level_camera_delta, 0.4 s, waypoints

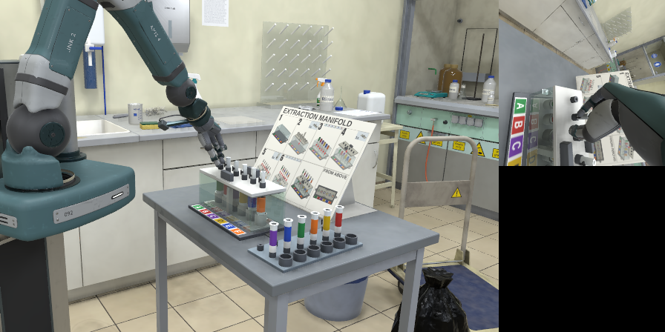R -74 311 1271, 37 93 -10, 26 0 97, 12, tips 15 28 125, 15 66 126, 6 44 74. Base. Camera 464, 1 25 97, 100 -3 0

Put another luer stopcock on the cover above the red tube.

R502480504500500500501t500500500i500501500m500500499 B500500500
